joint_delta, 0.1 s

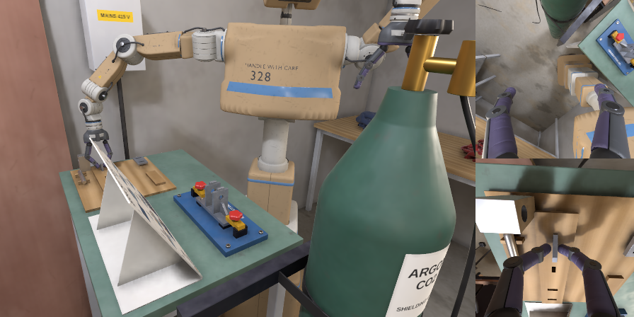R joints 79 89 -144 62 -22 32 -54, 135 -694 47, 11 11 -99, -71 70 0, 10, tips 0 -14 146, 0 12 147. L joints -18 146 48 119 -70 52 -107, 295 284 455, 0 0 -100, 0 -100 0, 126, tips 0 75 146, 0 -74 147. Torso joints 665. Base. Camera 1123 41 560, -91 -15 -39, -18 98 4

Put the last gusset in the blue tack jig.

R496498498499509500506492t500504500i500495500 L500501500500500500500500 B500500500
